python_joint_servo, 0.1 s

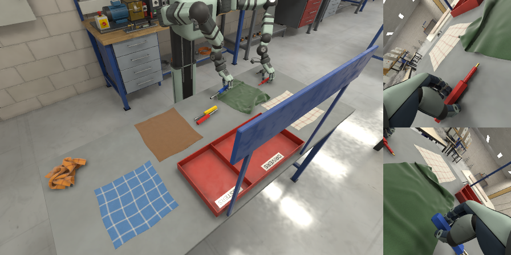R joints 109 2 41 117 44 38 8, 443 -39 77, 1 -1 -100, 99 16 1, 16, tips 13 22 104, 17 49 106, 4 50 106, -10 53 102. L joints 99 57 32 108 10 34 -55, 472 311 14, 1 0 -100, -100 -4 -1, 30, tips 13 -18 105, 17 -60 105, 4 -61 105, -11 -61 102. Torso joints 838. Base. Camera 1146 -794 770, -57 39 -72, 58 82 -1
right.servo_j([1.909, 0.031, 0.724, 2.034, 0.776, 0.665, 0.139])
right.gripper.move(0.016)
right.move_thumb(0.013, 0.022, 0.104)
right.move_index(0.017, 0.049, 0.106)
right.move_middle(0.004, 0.050, 0.106)
right.move_ring(-0.010, 0.053, 0.102)
left.servo_j([1.733, 0.988, 0.564, 1.887, 0.179, 0.595, -0.952])
left.gripper.move(0.030)
left.move_thumb(0.013, -0.018, 0.105)
left.move_index(0.017, -0.060, 0.105)
left.move_middle(0.004, -0.061, 0.105)
left.move_ring(-0.011, -0.061, 0.102)
torso.move(0.838)
base.move(0.000, 0.000, 0.000)

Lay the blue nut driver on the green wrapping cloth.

right.servo_j([1.906, 0.004, 0.739, 2.020, 0.791, 0.653, 0.154])
right.gripper.move(0.001)
right.move_thumb(0.015, 0.041, 0.098)
right.move_index(0.017, 0.035, 0.100)
right.move_middle(0.004, 0.044, 0.103)
right.move_ring(-0.010, 0.052, 0.101)
left.servo_j([1.752, 0.998, 0.562, 1.902, 0.194, 0.596, -0.950])
left.move_index(0.017, -0.061, 0.105)
left.move_ring(-0.011, -0.060, 0.102)
